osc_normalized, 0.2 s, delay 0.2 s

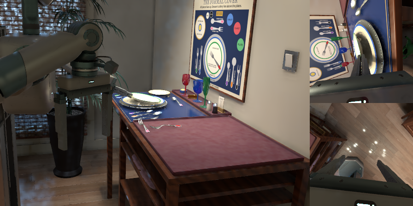R 275 -550 222, 0 0 -100, -77 -64 0, 128. L 502 564 63, 91 7 -40, -40 -3 -92, 3. Base. Camera 305 -1357 532, 17 95 -26, 98 -17 4

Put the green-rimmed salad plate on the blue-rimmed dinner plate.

[0.000, 0.000, 0.000, 0.000, 0.000, 0.000, -1.00, -0.002, 0.005, 0.000, -0.001, 0.020, 0.001, 0.32, 0.000, 0.000, 0.000]
